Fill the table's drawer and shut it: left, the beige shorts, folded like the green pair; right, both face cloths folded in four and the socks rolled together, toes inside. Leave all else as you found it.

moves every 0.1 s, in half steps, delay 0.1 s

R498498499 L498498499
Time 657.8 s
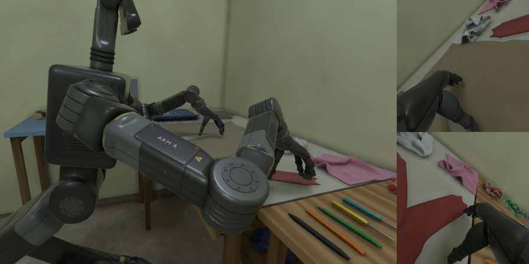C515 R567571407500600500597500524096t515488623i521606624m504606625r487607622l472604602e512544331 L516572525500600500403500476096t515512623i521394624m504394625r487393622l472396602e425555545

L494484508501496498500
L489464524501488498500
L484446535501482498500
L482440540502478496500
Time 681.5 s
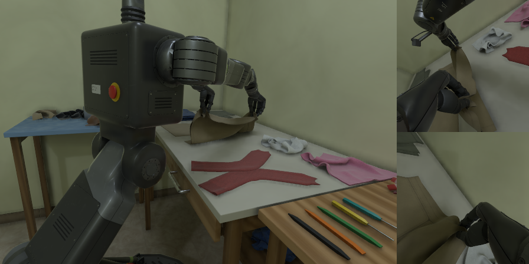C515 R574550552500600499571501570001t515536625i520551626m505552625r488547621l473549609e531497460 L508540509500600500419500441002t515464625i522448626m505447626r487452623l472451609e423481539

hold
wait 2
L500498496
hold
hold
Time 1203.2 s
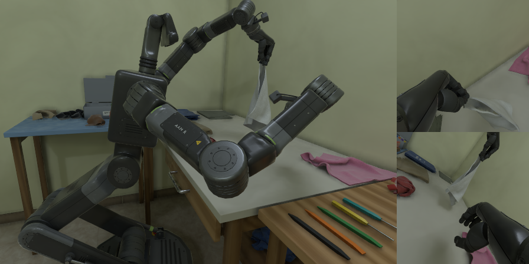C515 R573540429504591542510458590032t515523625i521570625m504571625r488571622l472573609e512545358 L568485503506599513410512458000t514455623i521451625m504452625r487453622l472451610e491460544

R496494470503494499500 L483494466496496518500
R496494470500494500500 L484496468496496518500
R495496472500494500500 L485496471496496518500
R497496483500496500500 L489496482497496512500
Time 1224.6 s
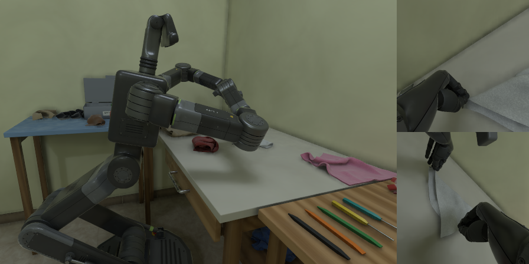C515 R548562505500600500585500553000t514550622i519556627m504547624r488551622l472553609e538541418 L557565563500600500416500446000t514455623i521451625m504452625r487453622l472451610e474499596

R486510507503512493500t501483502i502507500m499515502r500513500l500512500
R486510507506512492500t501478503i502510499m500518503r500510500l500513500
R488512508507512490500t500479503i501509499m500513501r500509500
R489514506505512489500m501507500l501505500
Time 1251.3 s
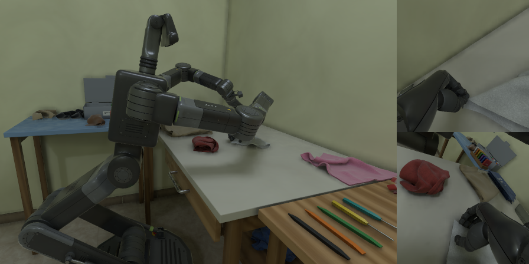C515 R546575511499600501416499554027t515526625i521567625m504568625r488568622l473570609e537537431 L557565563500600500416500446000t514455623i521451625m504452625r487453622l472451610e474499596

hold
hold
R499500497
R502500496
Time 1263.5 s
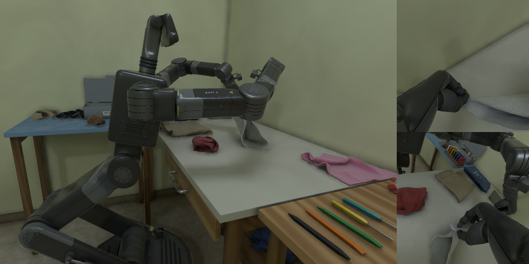C515 R554539507499600501436499577017t514539624i521555625m504587626r488587621l472590609e539518427 L554544561500600500416500446000t514455623i521451625m504452625r487453622l472451610e469491595

hold
Ri500502500
hold
hold
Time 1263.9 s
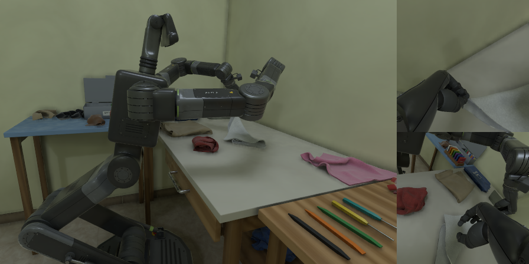C515 R554539507499600501436499577025t512533624i521561626m504587626r488587621l472590609e539518427 L554544561500600500416500446000t514455623i521451625m504452625r487453622l472451610e469491595

hold
hold
hold
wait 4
R489496482505502494500t502487500i500512500m500487500r500487500l499488501 L501484494
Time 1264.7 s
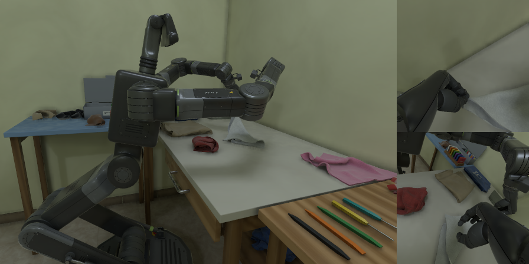C515 R554539507499600501436499577025t513533624i521561626m504587626r488587621l472590609e539518427 L554544561500600500416500446000t514455623i521451625m504452625r487453622l472451610e469491595

R479494464510504487500t502482500i500517500m500491500r500491500l500493500 L505470489501502503500
R475492453513506482500t502485500 L507458484
R474494455513506482500l500500499 L509458480503502503500
R474494460512506483500 L508460482
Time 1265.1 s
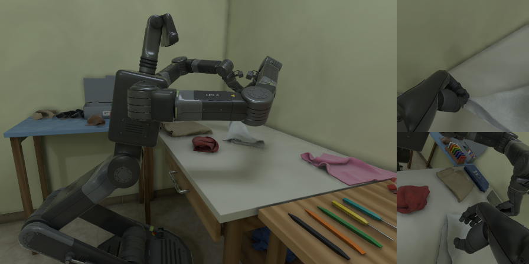C515 R551539502507600506438499578044t514518625i521576626m504577626r488578622l472582609e540521416 L555540559499600500415499447000t514455623i521451625m504452625r487453622l472451610e471489594

R475494464511506485500e494508436 L510462483
R478494466511506485500 L511460481501500503500
R478496466512504483500 L510458478501502503500
R480496467512504483500 L511458476501502503500e516472474
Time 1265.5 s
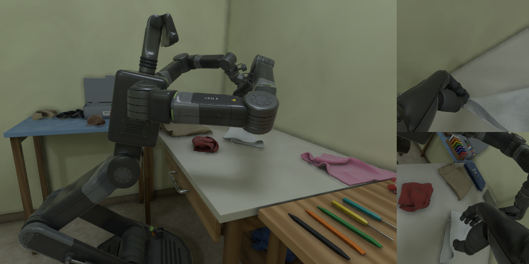C515 R547538495519597514441500581047t515516625i521578626m504578626r488578622l472581609e539523402 L557532556497600501415498447000t514455623i521451625m504452625r487453622l472451610e474485590

R480494471512506483500 L513458477502502501500
R483494475512506483500 L513456475504502502500
R484496477512504483500 L512458475
R485496480509504484500 L515456472503502503500
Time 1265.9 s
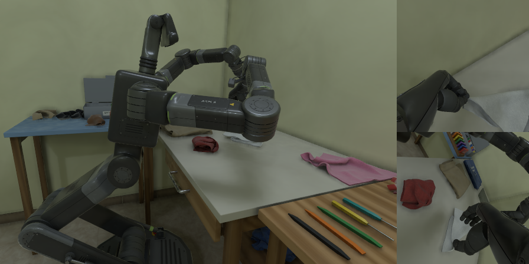C515 R544537489531593521444500583047t515516625i521578626m504578626r488578622l472581609e537525392 L560524551495600502414497448000t514455623i521451625m504452625r487453622l472451610e477480585

R484496482508506486500 L515458472
R486496483508506486500 L516456470503502503500
R486494483508504486500 L517454468
R487494485508504486500 L518454464503502503500
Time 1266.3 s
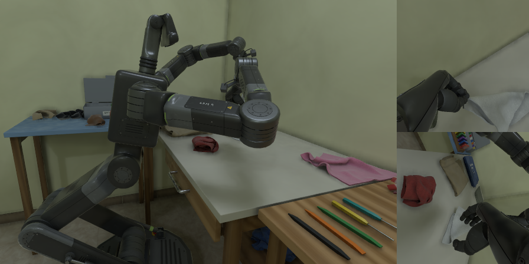C515 R542537485542587526447500585047t515516625i521578626m504578626r488578622l472581609e535527385 L564515546493600504414496449000t514455623i521451625m504452625r487453622l472451610e482476579

R489496486508504486500 L518454464503502503500e524474452
R488496488507504485500 L521454463503502503500
R488496488507504485500 L522454462504502502500
R489496491508506486500 L523456460504502502500
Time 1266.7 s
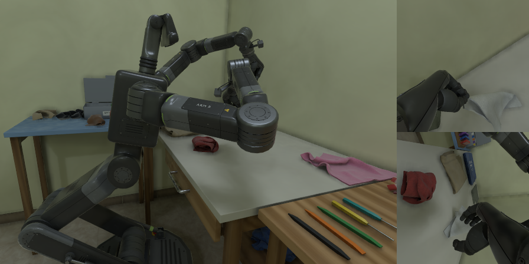C515 R540536483551581529450500587047t515516625i521578626m504578626r488578622l472581609e532528379 L568506539490599506413494450000t514455623i521451625m504452625r487453622l472451610e487471569

R491496491508506486500 L523454460503502503500
R492496494508504486500 L523452458503502503500
R492496494508504488500 L521454459
R495496498503502493500 L512470473502500501500
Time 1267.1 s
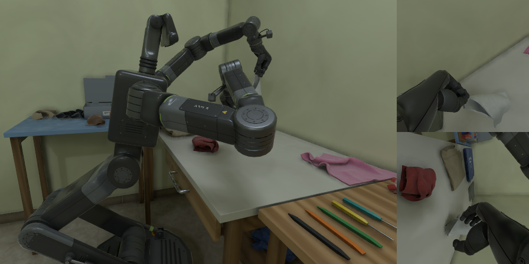C515 R538535481560573532453500588047t515516625i521578626m504578626r488578622l472581609e530529375 L573497530488599508413493452000t514455623i521451625m504452625r487453622l472451610e493468557

R496496500
hold
hold
hold
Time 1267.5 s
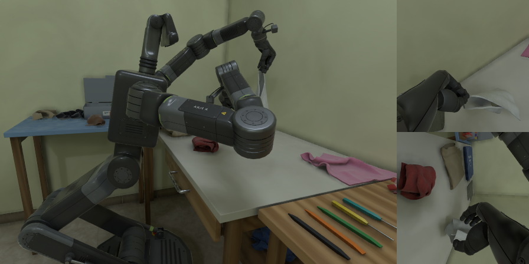C515 R538534481563571533454500589047t515516625i521578626m504578626r488578622l472581609e529529375 L575493527487599509413493451000t514455623i521451625m504452625r487453622l472451610e496467551

hold
R497498501
hold
hold
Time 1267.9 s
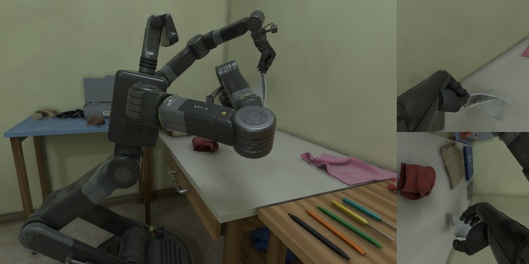C515 R538534481563571533454500589047t515516625i521578626m504578626r488578622l472581609e530529375 L575493527487599509413493451000t514455623i521451625m504452625r487453622l472451610e496467552

hold
R497498501
hold
hold
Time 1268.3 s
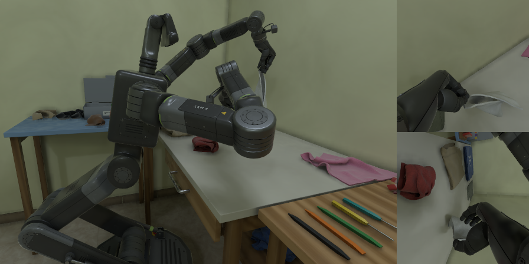C515 R538534481563571533454500589047t515516625i521578626m504578626r488578622l472581609e530529375 L575493527487599509413493451000t514455623i521451625m504452625r487453622l472451610e496467552

hold
hold
hold
hold
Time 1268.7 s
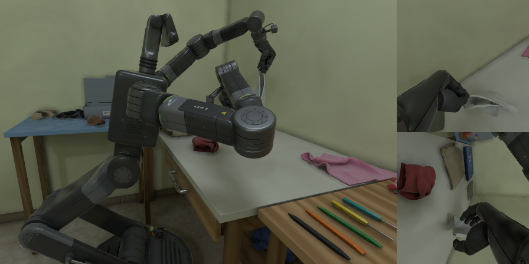C515 R538534481563571533454500589047t515516625i521578626m504578626r488578622l472581609e530529375 L575493527487599509413493451000t514455623i521451625m504452625r487453622l472451610e496467552

hold
hold
hold
hold
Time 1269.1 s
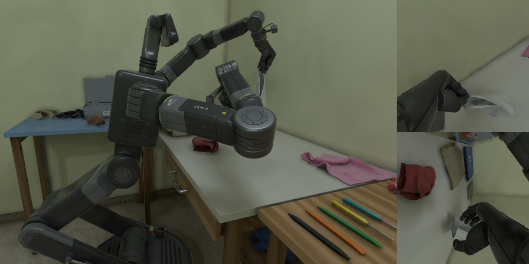C515 R538534481563571533454500589047t515516625i521578626m504578626r488578622l472581609e530529375 L575493527487599509413493451000t514455623i521451625m504452625r487453622l472451610e496467552

hold
hold
hold
hold
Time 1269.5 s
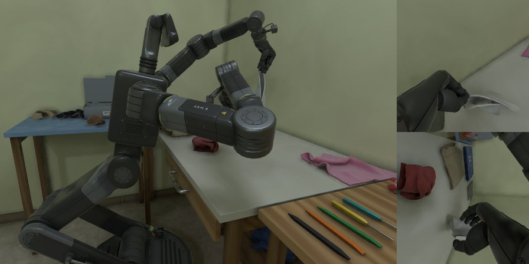C515 R538534481563571533454500589047t515516625i521578626m504578626r488578622l472581609e530529375 L575493527487599509413493451000t514455623i521451625m504452625r487453622l472451610e496467552

hold
hold
hold
hold
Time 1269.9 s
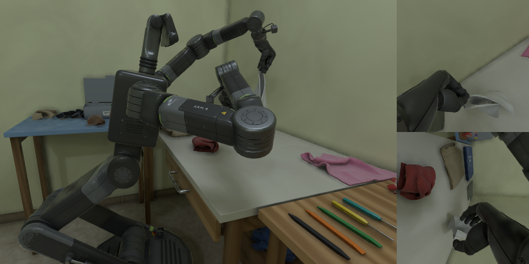C515 R538534481563571533454500589047t515516625i521578626m504578626r488578622l472581609e530529375 L575493527487599509413493451000t514455623i521451625m504452625r487453622l472451610e496467552

hold
hold
hold
hold
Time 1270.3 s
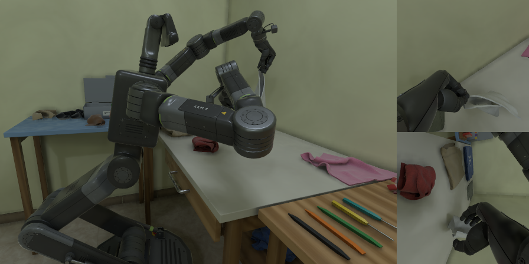C515 R538534481563571533454500589047t515516625i521578626m504578626r488578622l472581609e530529375 L575493527487599509413493451000t514455623i521451625m504452625r487453622l472451610e496467552

hold
hold
hold
hold
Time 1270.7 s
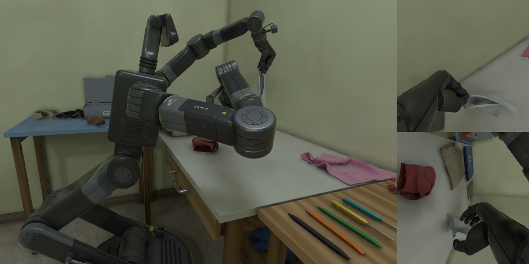C515 R538534481563571533454500589047t515516625i521578626m504578626r488578622l472581609e530529375 L575493527487599509413493451000t514455623i521451625m504452625r487453622l472451610e496467552

hold
hold
hold
hold
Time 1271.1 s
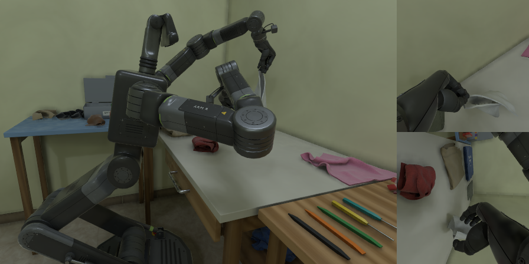C515 R538534481563571533454500589047t515516625i521578626m504578626r488578622l472581609e530529375 L575493527487599509413493451000t514455623i521451625m504452625r487453622l472451610e496467552

hold
hold
hold
hold
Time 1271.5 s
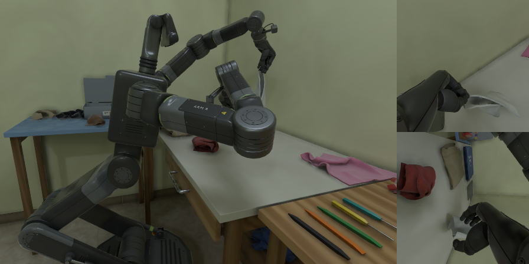C515 R538534481563571533454500589047t515516625i521578626m504578626r488578622l472581609e530529375 L575493527487599509413493451000t514455623i521451625m504452625r487453622l472451610e496467552

hold
hold
hold
hold
hold
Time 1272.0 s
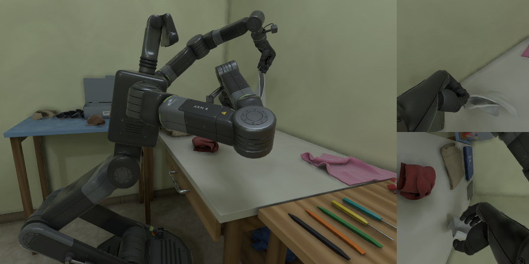C515 R538534481563571533454500589047t515516625i521578626m504578626r488578622l472581609e530529375 L575493527487599509413493451000t514455623i521451625m504452625r487453622l472451610e496467552

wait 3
R502500519502504495500t500505500i500495500m500495500r500496500l500495500
R508504536505508489500t500506500i500494500r500495500l500494500e517500530
R508506545506508487500t500504499i499498499m500498499
R509506544506508487500t501513498i499494499m500496499r500498500
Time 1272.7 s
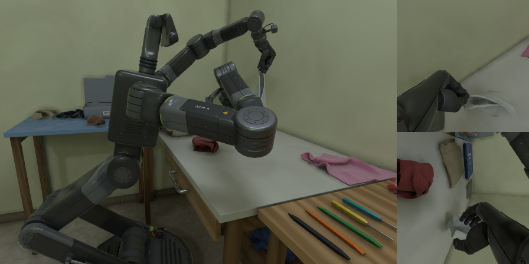C515 R539535484566568532457500590040t515519625i521574626m504574626r488575622l472576609e531529378 L575493527487599509413493451000t514455623i521451625m504452625r487453622l472451610e496467552

R510506540506508487500t500502500i500497500m500498500
R512506536504508486500t501508499i500494500m500497500
R513506534505508485500t500495501i500502500m500501500
R514508533505508485500
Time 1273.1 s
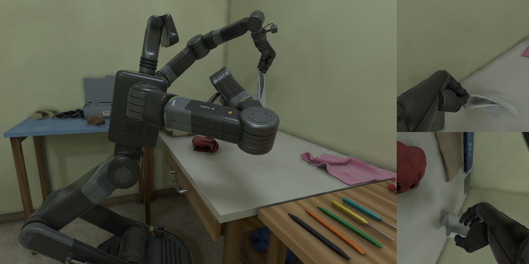C515 R542536493574561530462500592029t515526624i521569625m504571625r488573622l472575609e535531386 L575493527487599509413493451000t514455623i521451625m504452625r487453622l472451610e496467551

R514510528506508487500
R514508526506508487500
R516508523506508487500
R519510522504508486500
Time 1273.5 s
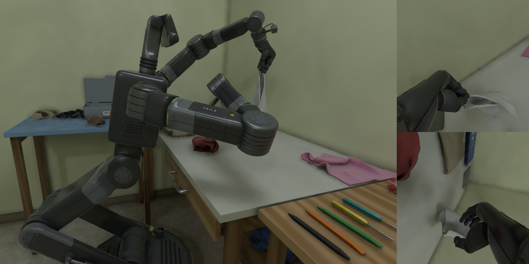C515 R546538499581552528468500595035t515522624i521572625m504572625r488573622l472575609e536535393 L575493527487599509413493451000t514455623i521451625m504452625r487453622l472451610e496467551

R519510517503506488500
R519510515503504493500
R520510514502502495500
R522510514501502494500
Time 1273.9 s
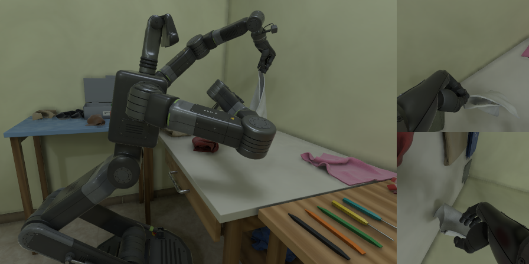C515 R550540503586545525472500596035t515522624i521572625m504572625r488573622l472575609e537539397 L575493527487599509413493451000t514455623i521451625m504452625r487453622l472451610e496467552

R523512513501504492500
R522512510503504493500
hold
R504500502
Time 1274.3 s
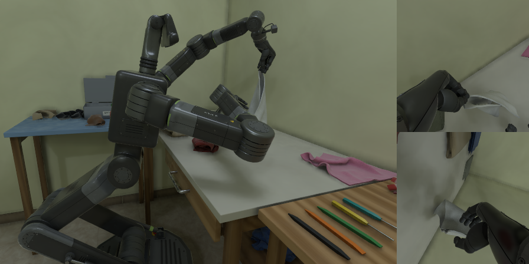C515 R555543506588541523474500597035t515522624i521572625m504572625r488573622l472575609e536542399 L575493527487599509413493451000t514455623i521451625m504452625r487453622l472451610e496467552

hold
R498498499
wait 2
R506500501
R515504505
R522506505
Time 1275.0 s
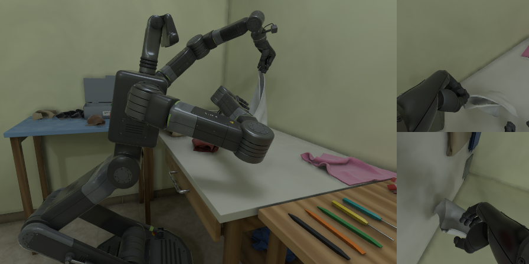C515 R557543506588540524474499597035t515522624i521572625m504572625r488573622l472575609e536542399 L575493527487599509413493451000t514455623i521451625m504452625r487453622l472451610e496467552

R521504507
R520504505
R519504506498498499500
R520506505
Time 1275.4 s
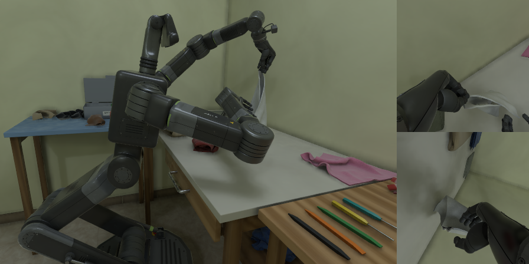C515 R561545508588540524474499597035t515522624i521572625m504572625r488573622l472575609e536543399 L575493527487599509413493451000t514455623i521451625m504452625r487453622l472451610e496467552

R519504506
R512504503
hold
hold
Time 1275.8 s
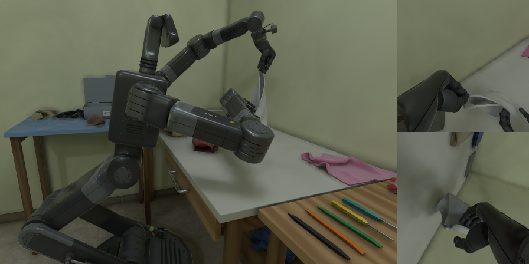C515 R565546509588540524474500596035t515522624i521572625m504572625r488573622l472575609e536543399 L575493527487599509413493451000t514455623i521451625m504452625r487453622l472451610e496467552

hold
Rt500505500i500496500m500495500r500495500l501494500
hold
Rt500505500i500496500m500495500r500495500l500495500
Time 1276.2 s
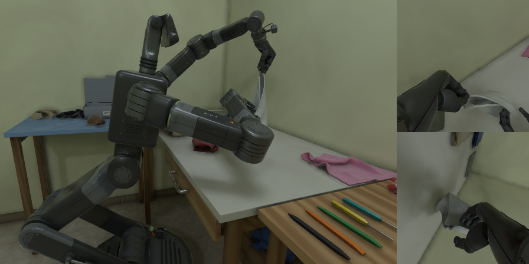C515 R565546509588540524474500596033t515523625i521571625m504571625r488572622l472573609e536543399 L575493527487599509413493451000t514455623i521451625m504452625r487453622l472451610e495467552

Rt500505500i500496500m500495500r500495500l500495500
Ri500496500m500495500r500495500l500495500
Rt499504500i500496500m500495500r500495500l500495500
Rt499504500i500496500m500495500r500495500l500496500
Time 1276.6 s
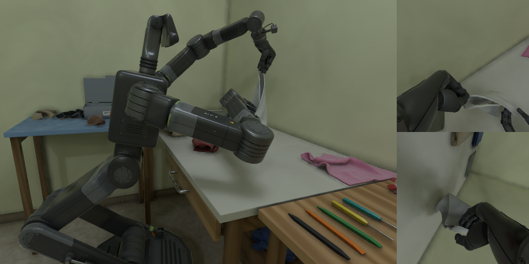C515 R565546509588540524474500596020t516530625i521566625m504564625r488565622l472566609e536543399 L575493527487599509413493451000t514455623i521451625m504452625r487453622l472451610e495467552

Rt500505500i500496500m500495500r500495500l500496500
Rt500505500i500496500m500495500r500495500l500495500
Rt500505500i500496500m500495500r500495500l500496500
Rt500505500i500496500m500495500r500495500l500495500
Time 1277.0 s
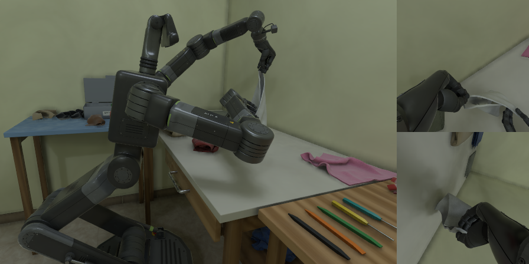C515 R565546509588540524474500596009t515535625i521561625m504558625r488558622l472560609e536543399 L575493527487599509413493451000t514455623i521451625m504452625r487453622l472451610e496467552

Rt500505500i500496500m500495500r500495500l500495500
Rt500505500i500495500m500495500r500495500l500495500
Rt500507500i500495500m500494500r500495500l500495500
Rt500508499i500494500m500493499r500495500l500495500
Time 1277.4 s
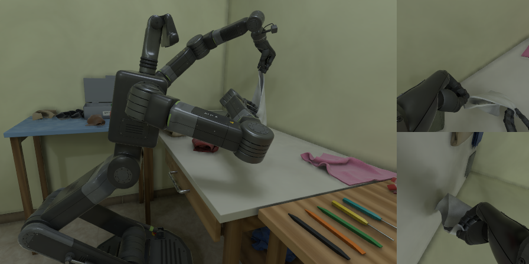C515 R565546509588540524474500596002t515538625i521557626m504553626r488552622l472554609e536543399 L575493527487599509413493451000t514455623i521451625m504452625r487453622l472451610e496467552

Rt500504498i500493499
Ri500491498m500496498l501498500
Rt501519494i499490496m500493496
Rt503532488i499486494m501491495
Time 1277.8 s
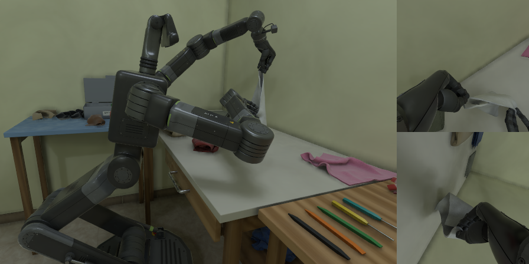C515 R565546509588540524474500596001t515535626i521552626m504550627r488547622l472549609e536543399 L575493527487599509413493451000t514455623i521451625m504452625r487453622l472451610e496467552

Rt505542481i498482491m501488493
hold
hold
hold
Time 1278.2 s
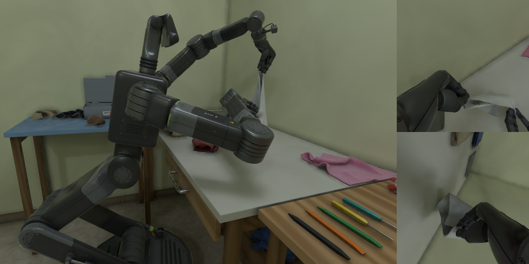C515 R565546509588540524474500596000t516538626i522553626m506551627r488547622l473549609e536543399 L575493527487599509413493451000t514455623i521451625m504452625r487453622l472451610e496467552

hold
hold
hold
hold
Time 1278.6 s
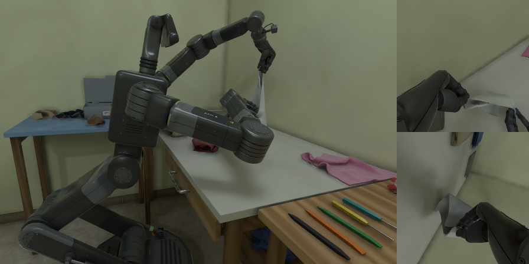C515 R565546509588540524474500596000t516539626i522554626m506551627r488547622l473549609e536543399 L575493527487599509413493451000t514455623i521451625m504452625r487453622l472451610e496467552

hold
hold
hold
hold
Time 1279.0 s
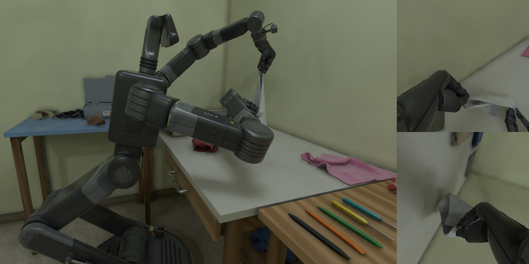C515 R565546509588540524474500596000t516539626i522554626m506551627r488547622l473549609e536543399 L575493527487599509413493451000t514455623i521451625m504452625r487453622l472451610e496467552

R499496497499500502500
R499486493500496504500 L494492504501502498500
R500474487499494508500 L489486510500504496500
R499470482498492510500 L487484514500504496500
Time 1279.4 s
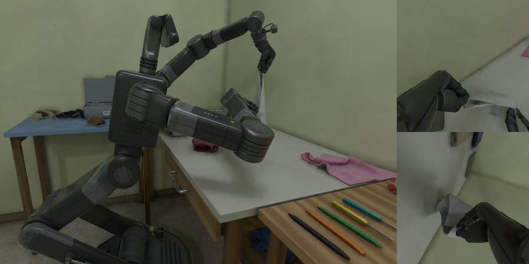C515 R565546508587542525473500596000t516539626i522554626m506552627r488547622l473549609e536542399 L575493527488599509413494452000t514455623i521451625m504452625r487453622l472451610e495467552

R501468483496490509500 L487486514500504496500e484492515
R503470484496490509500 L487488514
R503468484498490510500 L485488513500504496500
R500470487498490510500 L486492516500504496500
